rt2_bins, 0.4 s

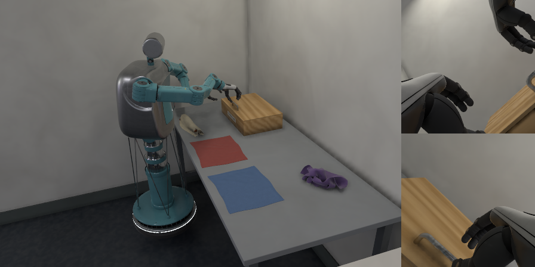R 539 199 179, 24 10 -97, 89 37 26, 29, tips 15 24 125, 21 69 125, 4 69 125. L 418 348 158, 75 32 -57, -53 -22 -82, 45, tips 15 -16 124, 21 -76 125, 4 -77 125. Base. Camera 629 -1866 963, -14 88 -44, 99 12 -8

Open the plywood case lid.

0 134 133 103 128 128 128 177 128 128 128 128 128 128 128 128 128 128 128 128 128 128 128 135 128 128 128 128 128 128 128 128 128 128 128 128
